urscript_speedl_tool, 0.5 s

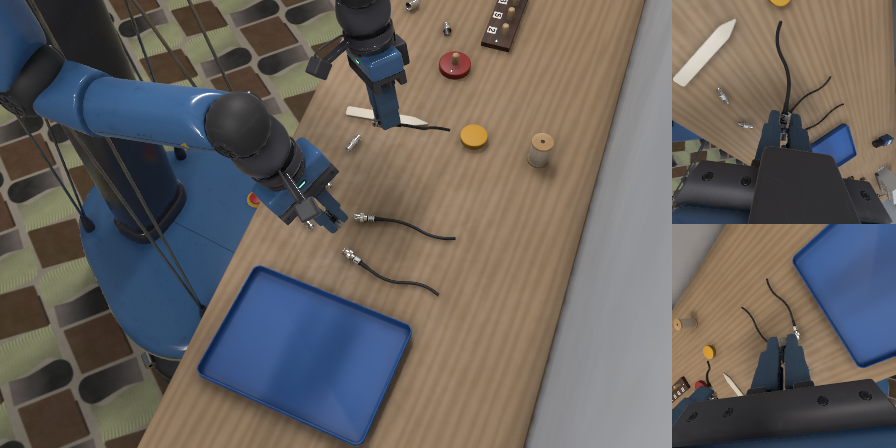R -58 941 557, 43 90 -3, -71 31 -63, 10. L 22 957 739, 16 95 -28, 40 -32 -86, 13. Camera 1106, -5 86 50, 100 6 0

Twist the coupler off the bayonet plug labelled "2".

speedl(in_tool([0.080, 0.190, 0.091, -0.23, 0.62, -0.30]), a=5) # right
rq_move(254) # right
speedl(in_tool([-0.027, -0.033, 0.137, 0.32, 0.73, 0.63]), a=5) # left
rq_move(254) # left
